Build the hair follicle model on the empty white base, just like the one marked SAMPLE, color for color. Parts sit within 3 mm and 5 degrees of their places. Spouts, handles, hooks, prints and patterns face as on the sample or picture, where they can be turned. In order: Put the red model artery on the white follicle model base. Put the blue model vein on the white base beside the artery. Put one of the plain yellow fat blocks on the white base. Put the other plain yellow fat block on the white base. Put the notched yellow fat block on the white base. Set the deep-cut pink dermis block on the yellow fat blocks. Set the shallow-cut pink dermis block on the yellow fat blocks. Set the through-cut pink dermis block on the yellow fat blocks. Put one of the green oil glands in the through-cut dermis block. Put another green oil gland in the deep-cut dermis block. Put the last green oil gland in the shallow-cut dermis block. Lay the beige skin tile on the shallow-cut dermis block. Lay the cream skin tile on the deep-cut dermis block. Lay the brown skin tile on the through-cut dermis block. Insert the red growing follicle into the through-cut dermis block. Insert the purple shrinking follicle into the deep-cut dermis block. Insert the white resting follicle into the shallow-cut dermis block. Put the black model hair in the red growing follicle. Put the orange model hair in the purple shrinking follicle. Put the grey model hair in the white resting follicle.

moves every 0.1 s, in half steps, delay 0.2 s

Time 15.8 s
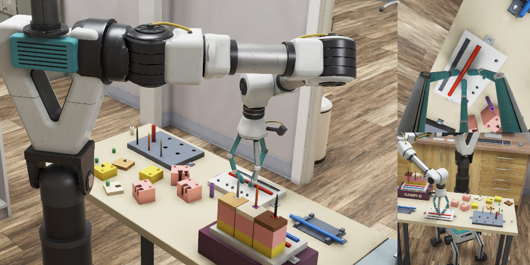C526 R545722636500600500429500430022t500482699i515509699m486509699e575607563

R541460436
R560464409
R576476385
R586488373t500496500i503502500m497502500
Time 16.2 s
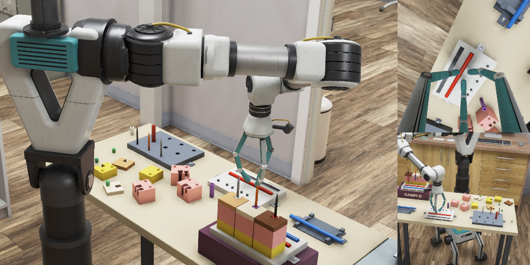C526 R551717627500600500429500430023t500482700i516509699m484509700e575606550

R592496365
R592498363e460506349
R590498363e453508358
R584498372e450510374
